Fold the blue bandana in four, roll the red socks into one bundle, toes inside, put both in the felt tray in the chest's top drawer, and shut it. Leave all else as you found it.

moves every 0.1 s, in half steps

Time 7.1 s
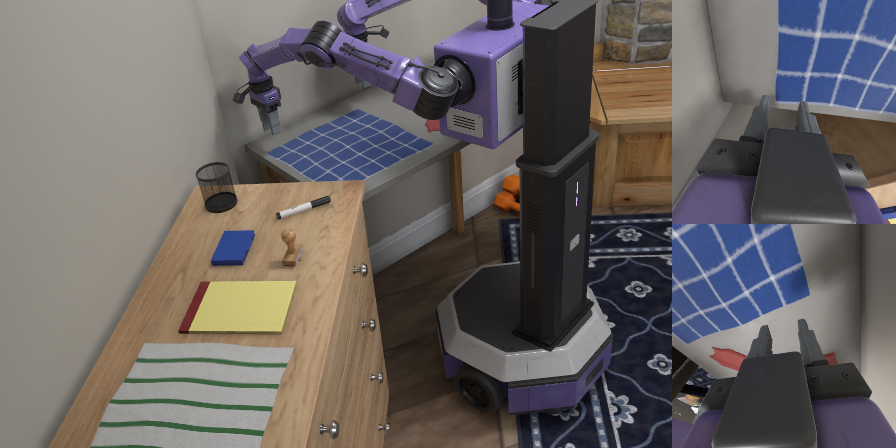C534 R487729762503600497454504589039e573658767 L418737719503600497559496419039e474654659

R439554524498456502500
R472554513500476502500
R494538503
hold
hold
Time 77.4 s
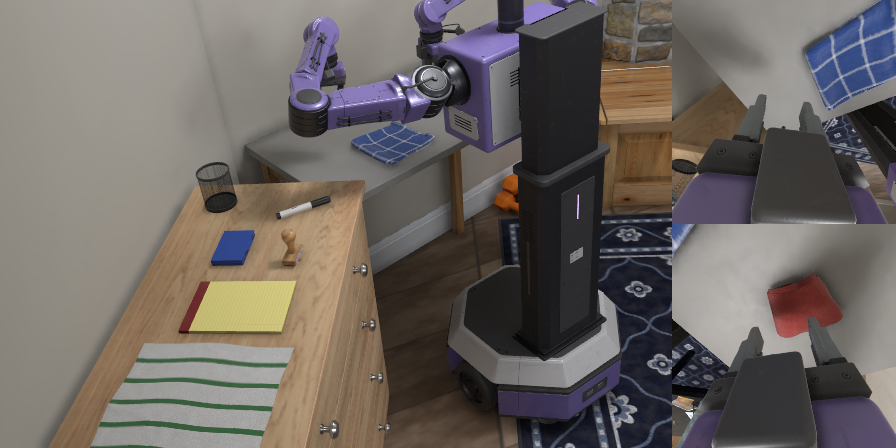C534 R543734760499600503463497593066e630651767 L467716697500600500600500496049e468672614

R501594504513500504500e418542497
R501588504511500504500e420544497
R503572504
R503558504505500503503
R502538512
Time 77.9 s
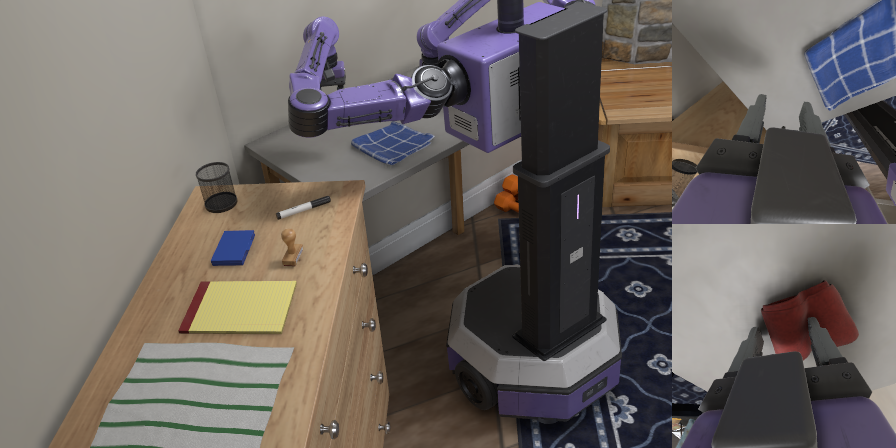C534 R542750760496600509463490592069e625657768 L467716697500600501600500496049e468672614

R499524520500500500476
R498516527
R497514529498500498463
R497516529
R498518527498500498490
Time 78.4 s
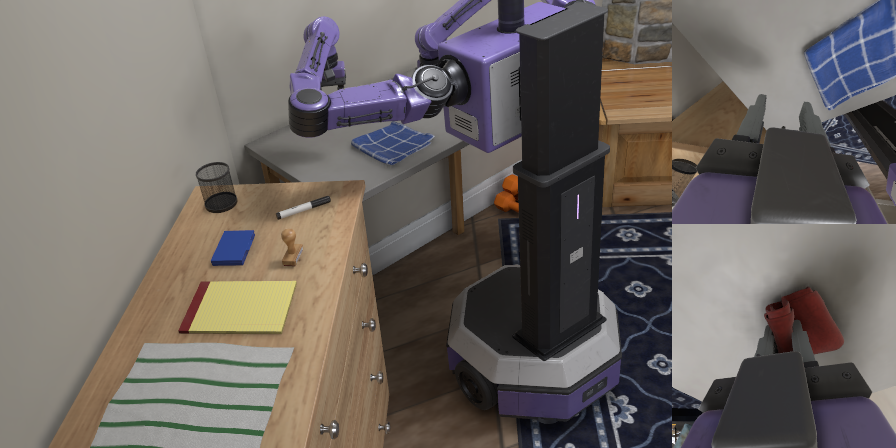C534 R540751764495599510463489592024e624658768 L467716697500600501600500496049e468672614

R500518524500500498490
R503516518500500498490
R506516511500500498491
R508516509500502498492
R509516507500502498491
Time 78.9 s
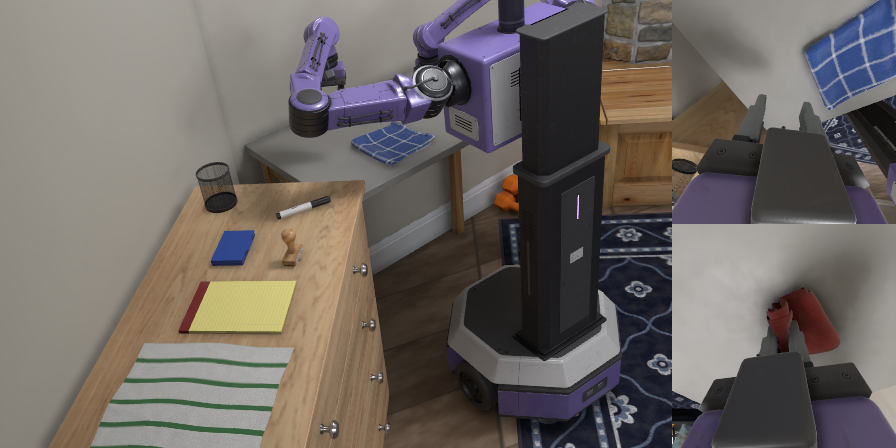C534 R539751766495599510463489592016e623659769 L467716696500600501600500496049e468672614

R509516507500502498492
hold
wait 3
R508496511497500496500e454518492
R505472515495500497500e460510491
R504440522493500495500e468498489
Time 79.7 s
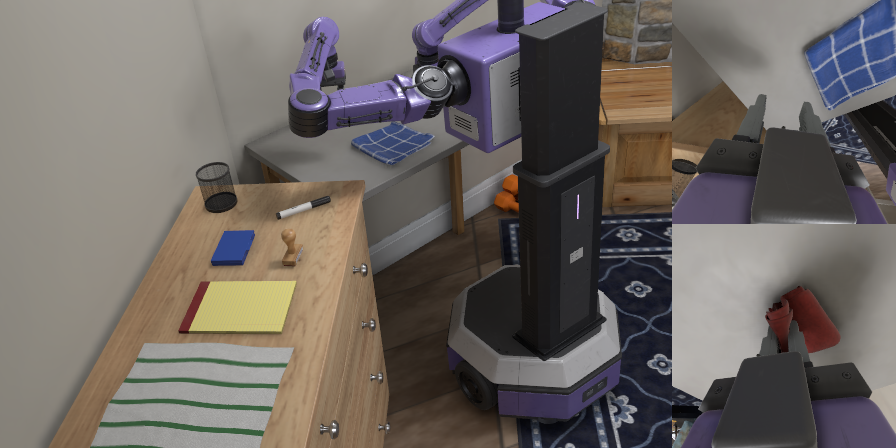C534 R539749767497600508463491592016e624659769 L467716697500600500600500496049e468672614

R500412522491500497500
R502392522491500497500 L508496501
R504386522491502495500 L512498502502502500500
R516384526491504495500e468470479 L529502515506504497500
R531388527491506495500e477472482 L552504530512506496503
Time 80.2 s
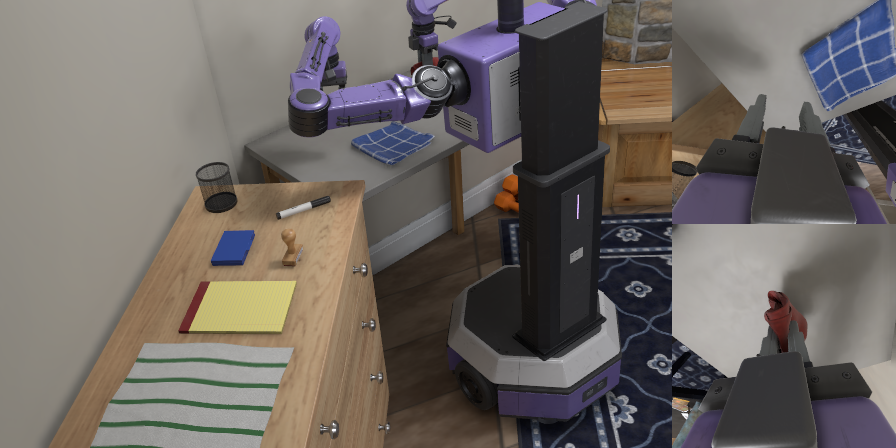C534 R538729771499600503463497593016e628652767 L468716697500600501600500495049e468672614

R559408527493508497500 L586506551521508492500
R581430523496512499500 L613508568529510491500
R596456518498514498500 L633510579535512490500
R602470517500516498500 L640510584536514488500
R604478517500516498500e529488493 L642510586536516488500
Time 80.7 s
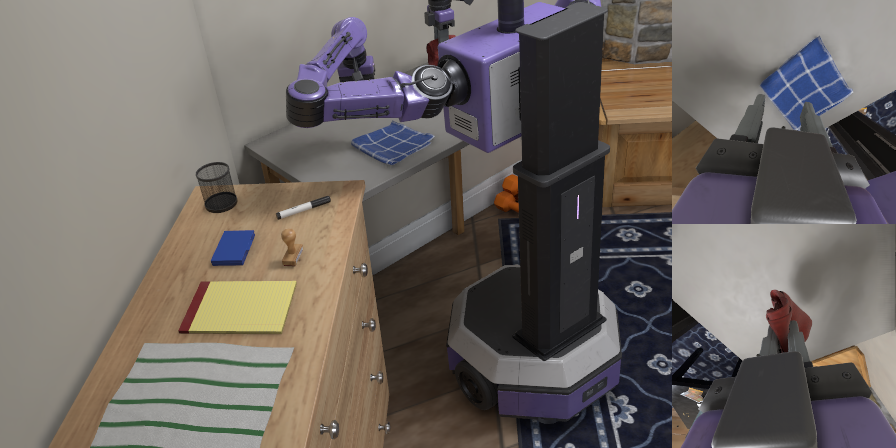C534 R554714775499600500471500596016e643647766 L491718712507597522599496487052e467669620

R604480517500516498500e531490493 L642510588538516487500
R606480517500516498500e531492491 L644510587538514487500
R606480517500516498500e529490489 L644508587538514485503
R606480517500518498500e528490487 L646508587538514485500
R606480517500518498500e528492487 L644508587536514486500e495514568
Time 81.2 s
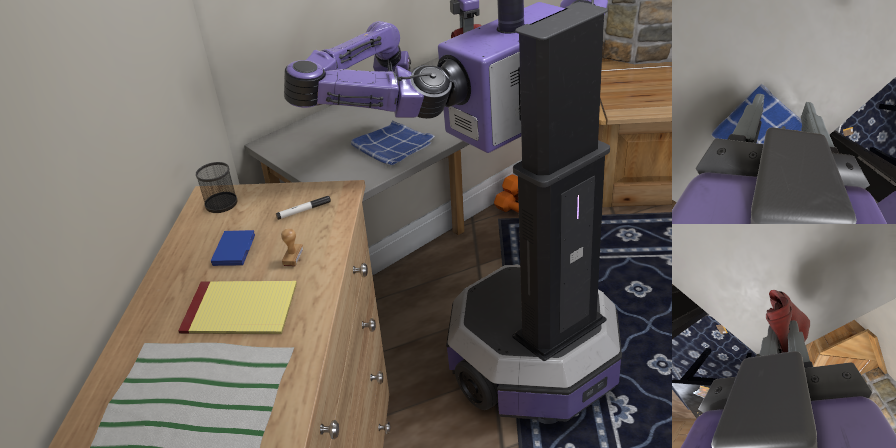C534 R573709778499600500482500598016e663648763 L518720729518588545597492475055e466664636

R606480517500518498500 L646510587536516488500e498520575
R608480516500516498500 L646510585536516488500e503528579
R608480516500516498500 L646510583538516487500e509534580
R608480516500516498500 L646510583538514487503e509546578
R608478516500518498500 L643510581538514487500e515560579
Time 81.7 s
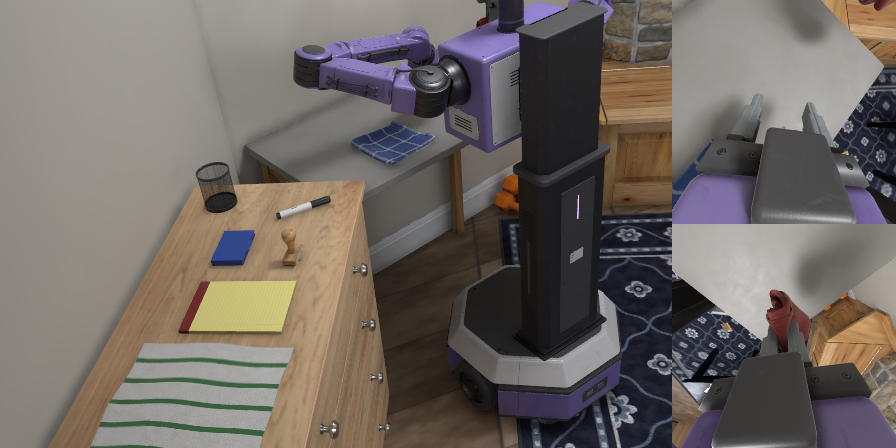C534 R593705781499600500492500600016e681655756 L546722746531572563593493463058e470665661

R610478518500518498500 L643510581538514487500e519574576
R612478518499518496500 L643508581536514488500e526586573
R612478516499518496500 L643508581536514488500
R612478516499518496500e513510492 L641508580536514488500
R610476514500516498500e513514494 L639508578538514487500
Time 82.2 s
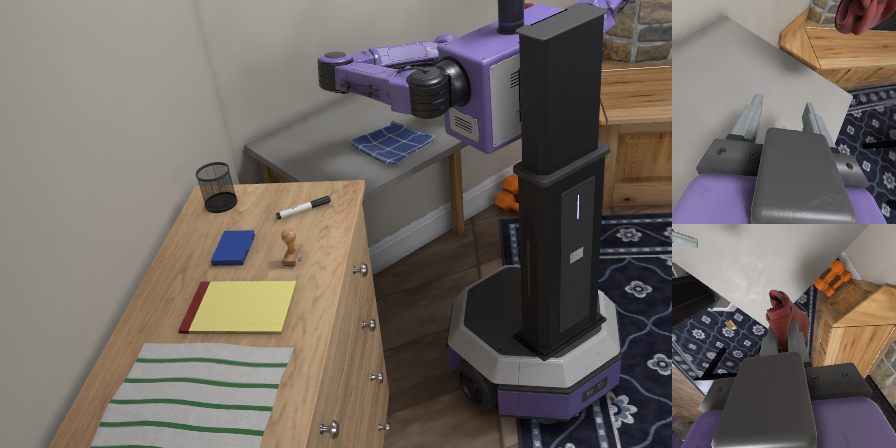C534 R611700783499600500502500600016e694668749 L572722761542553574588495453058e482680685

R606476513500516498500e508510497 L632506575536512488500
R597480510500514498500e498502502 L621508569533512488500
R581484509500512498500 L596506555527508491500
R562488506500510498500 L570506541519506493500
R539492502 L538506524512504496500
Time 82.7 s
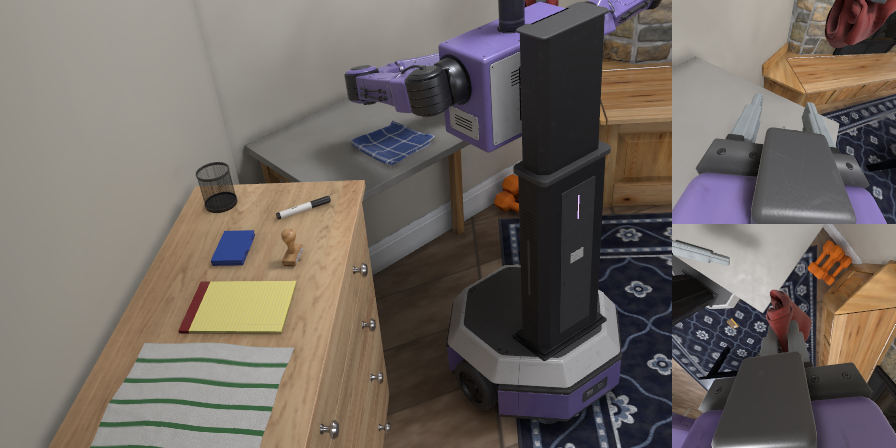C534 R629696786499600500510500599016e700681744 L596723774551533579584500446058e497697696

hold
hold
hold
R506500497
hold
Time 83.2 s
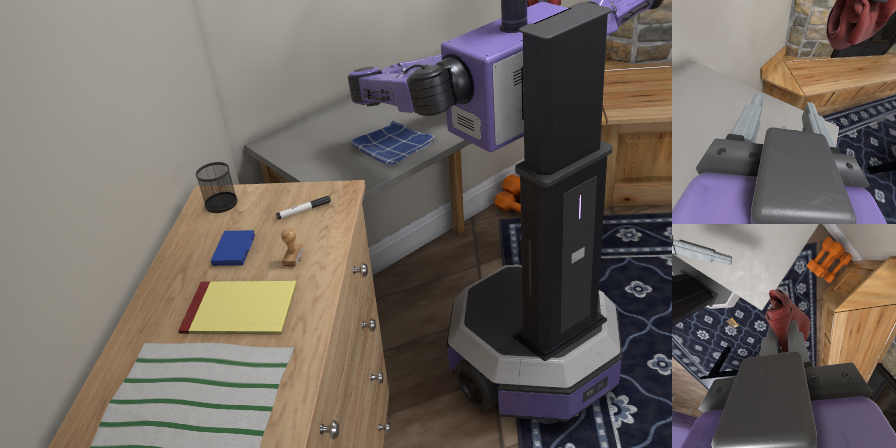C534 R630696786500600500511500599016e700681744 L596723775552531579584500445058e498699696

hold
hold
L502506502
L502506502
hold
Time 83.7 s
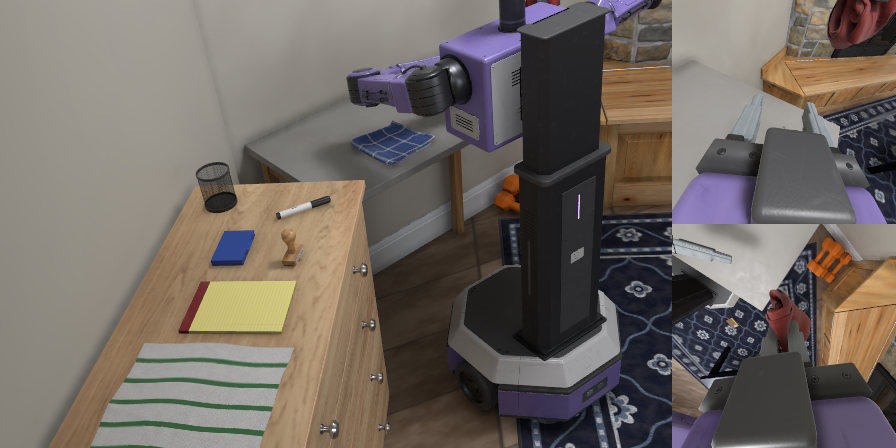C534 R629696786500600500511500599016e700681744 L596724775552531579584500445058e498699696

hold
hold
hold
hold
hold
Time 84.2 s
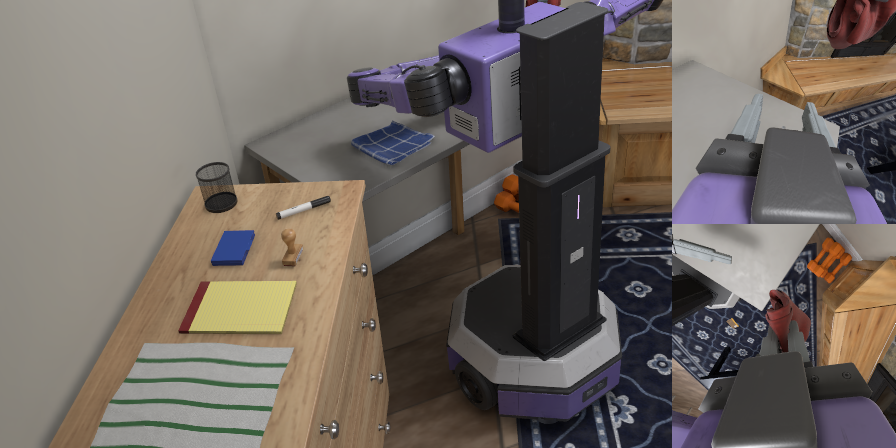C534 R630696786499600500511500599016e700682744 L596724775552531579584500445058e499699696

hold
hold
hold
hold
B500500504
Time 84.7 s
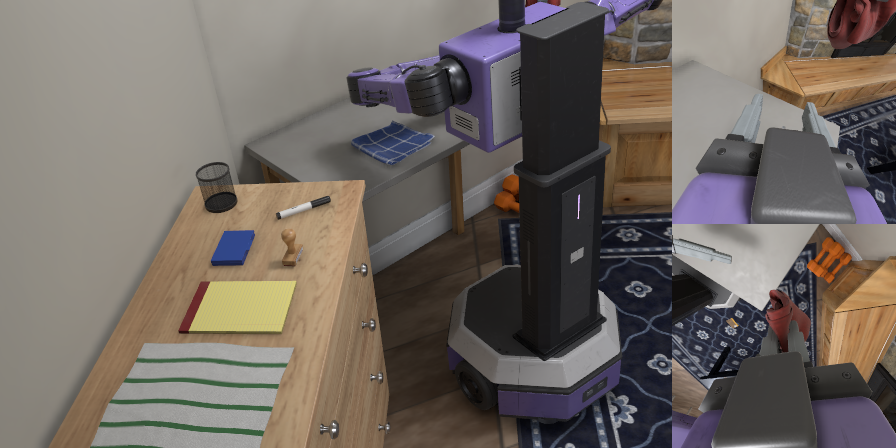C534 R629696786500600500511500599016e700681744 L596724775552531579584500445058e498699696

B499500510
B498500518
B497500526
R510498496 L502504500 B496500534
R508498497 B495500541
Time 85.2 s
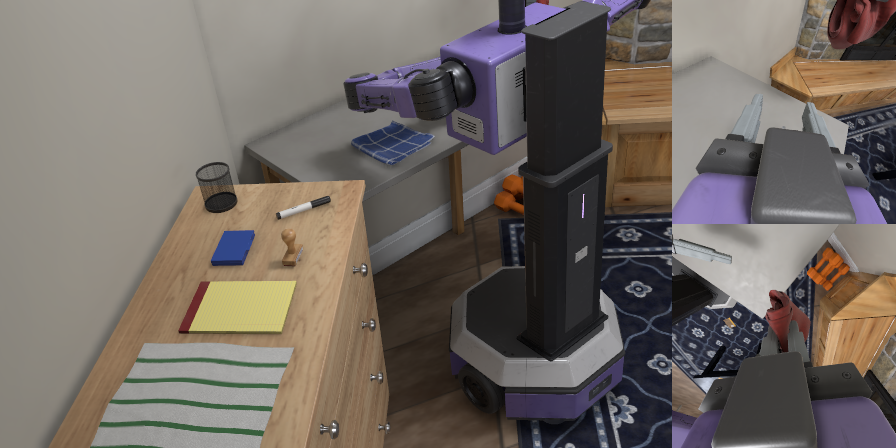C534 R619696787499600500503500600016e695682750 L587724773545531584588500452058e496699689

B494500547
L502502502500498500500 B493500553
L502502502 B493500560
L502502502 B492500566
R510498498 B492500571
